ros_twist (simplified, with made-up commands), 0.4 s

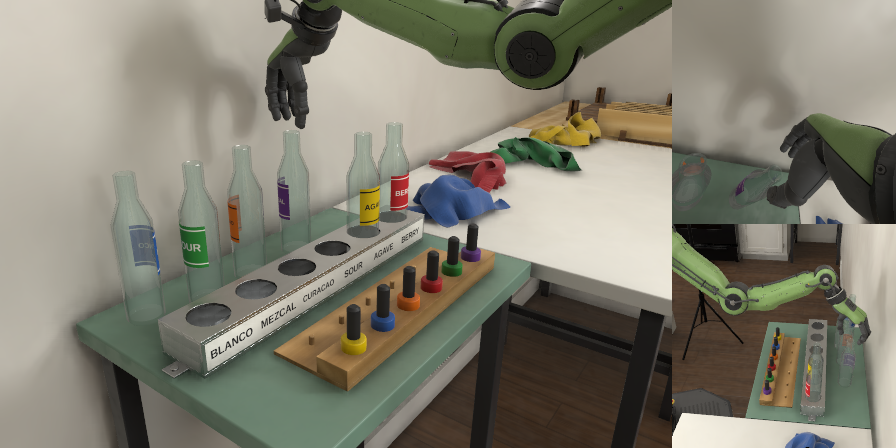R 657 -435 1052, -1 0 -100, 73 -68 0, 54, tips 15 12 124, 21 81 125, 4 81 126, -13 82 122. Base. Camera 330 396 1237, 27 -88 -38, -96 -29 -1

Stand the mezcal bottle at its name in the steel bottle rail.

twist: {linear: {x: 0.000, y: 0.000, z: -0.019}, angular: {x: 0.00, y: 0.00, z: 0.00}}
gripper: {position: 0.036}
thumb: {thumb_x: 0.002, thumb_y: 0.027, thumb_z: 0.000}
index: {index_x: 0.000, index_y: -0.025, index_z: 0.000}
middle: {middle_x: 0.000, middle_y: -0.026, middle_z: 0.000}
ring: {ring_x: 0.000, ring_y: -0.027, ring_z: 0.000}
cmd_vel: {linear: {x: 0.000, y: 0.000}, angular: {z: 0.000}}
